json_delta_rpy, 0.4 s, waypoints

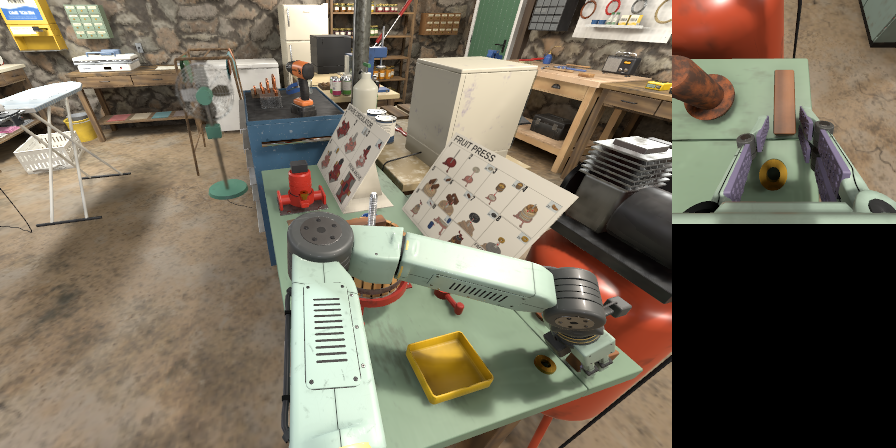R 705 -280 36, 34 -46 -82, -80 -60 0, 38. Base. Camera 237 33 564, 75 31 -58, 38 -92 0

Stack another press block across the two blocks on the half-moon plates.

{"arm": {"position": {"x": 0.3, "y": -1.4, "z": -5.4}, "rotation": {"roll": 0.0, "pitch": -0.2, "yaw": 0.1}, "grip": 0.00}}
